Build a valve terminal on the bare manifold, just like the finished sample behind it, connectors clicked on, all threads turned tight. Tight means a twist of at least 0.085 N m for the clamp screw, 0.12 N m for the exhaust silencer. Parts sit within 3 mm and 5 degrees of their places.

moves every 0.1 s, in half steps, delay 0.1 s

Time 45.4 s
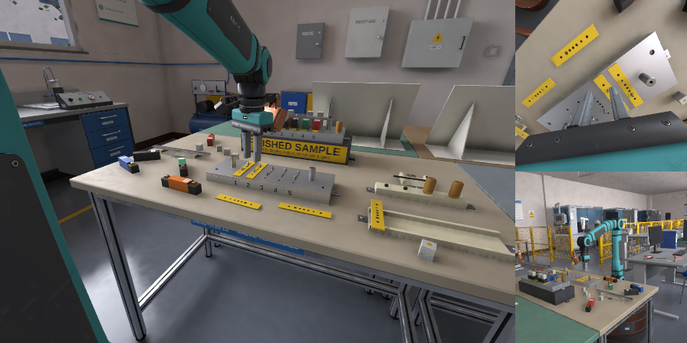C523 R500556398500600500440500580039

R478502439500586500500
R478504440500584500500
R478510440500584500500
R479516441500584500500
R480524443500584500500
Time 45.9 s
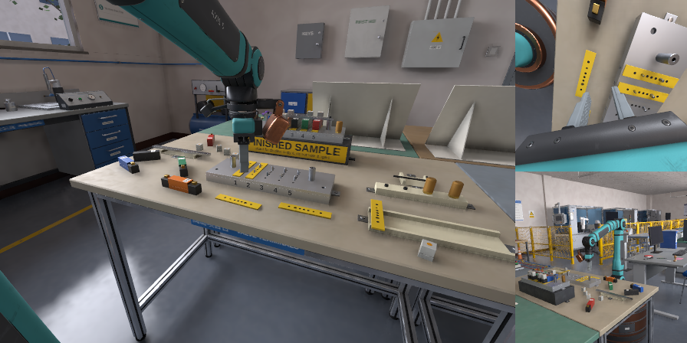C523 R495558385500600501502499600039

R483534448500578500500
R486540462498558500500
R492542477498536501500
R496528491
hold
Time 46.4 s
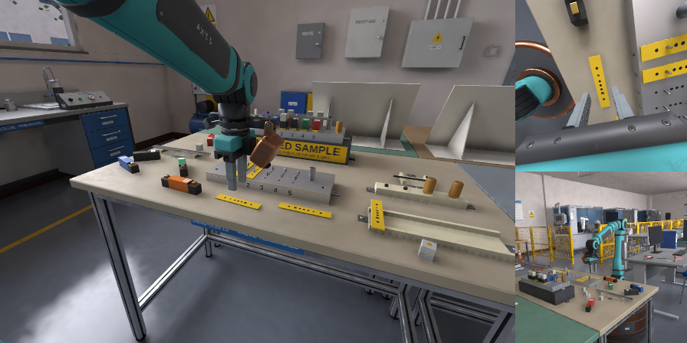C523 R492566378500600500542500591039

hold
hold
R499512498
R499526498
R498538501
R500538500
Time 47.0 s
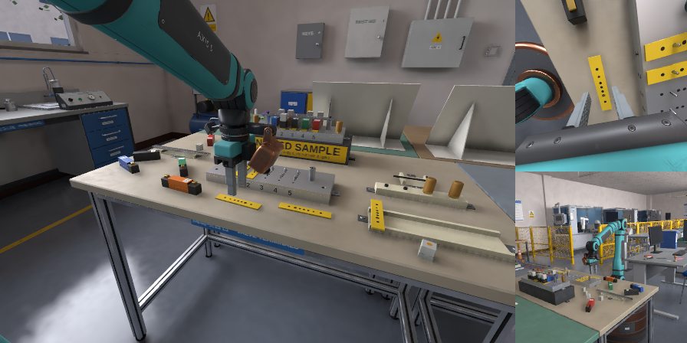C523 R492569378500600500542500591039

R499532498
R499524498
R499514498
R499508498
hold
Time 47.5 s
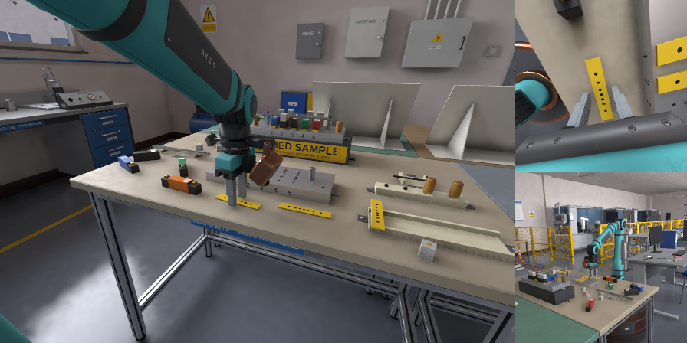C523 R492576378500600500542500591039

R499500498503500501461
hold
hold
R499498498500500500500
R499494498
R499474498
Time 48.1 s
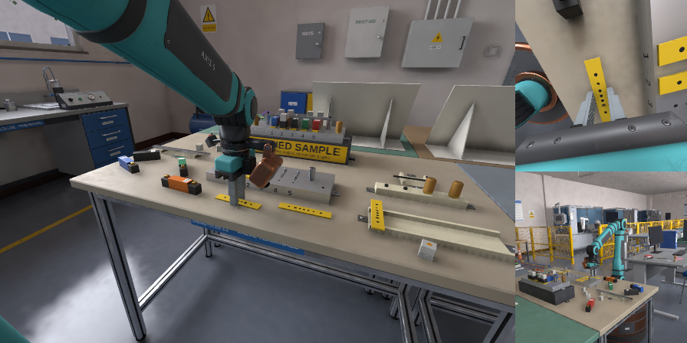C523 R492576378500600501542499591023

R499448498
R499422498
R503412501500496500500
R512426516500478500500
R525450535500456500500
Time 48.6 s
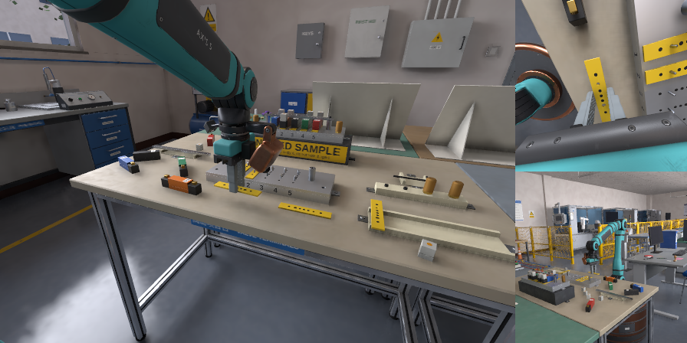C523 R492563378500600501541499591023

R534476549500432500500
R538488551500420500500
R537494549500412500500
R538496549500412500500
R537498550500410498500
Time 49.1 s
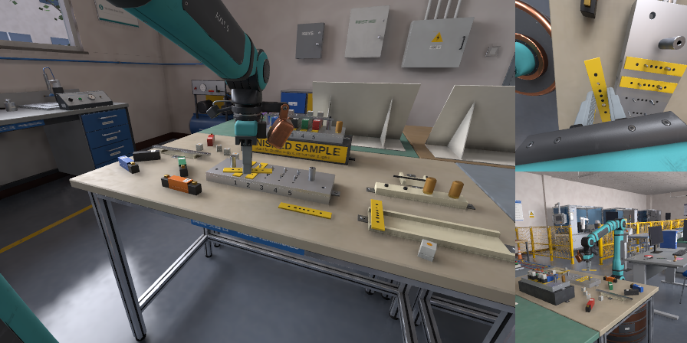C523 R500558388499600500487500599023

R537500550502410498500
R535500551503410499500
R535502550502410501500
R537506551500412500500
R536512549500416500500
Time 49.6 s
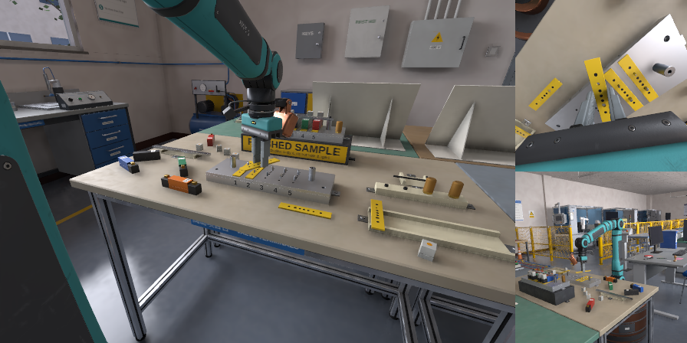C523 R508559400499600500426500567023

R531522539500438500500
R521526527500462500500
R510522513
hold
R499500498502500499500
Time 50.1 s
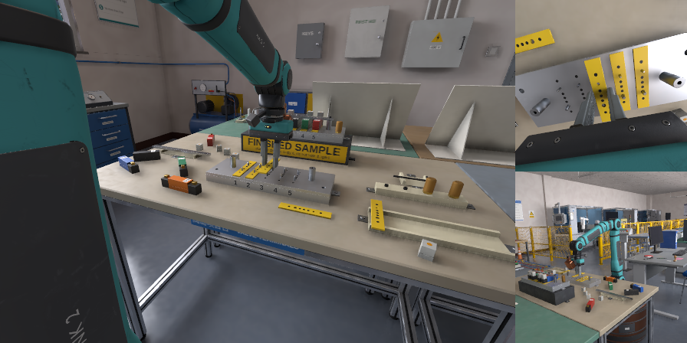C523 R513564407500600499407500536023

hold
hold
R500500500
R500504500
R500510500
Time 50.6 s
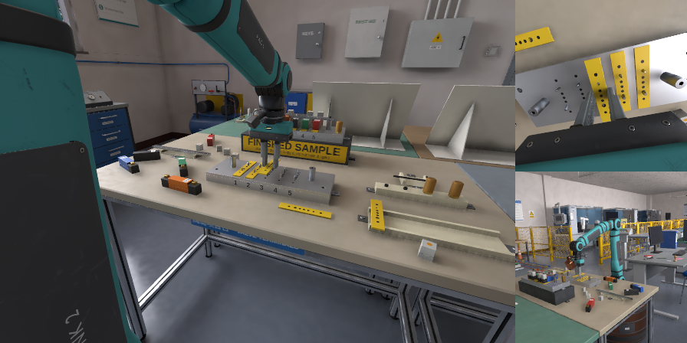C523 R513564408500600500407500536023

R499514498
R499518498
R499520498
R499516498
R499510498
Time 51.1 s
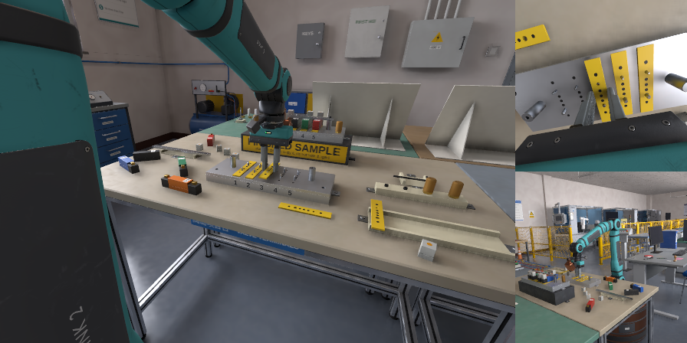C523 R513568408500600500407500536023

hold
hold
hold
R500500500500500500510
R500500500500500500507
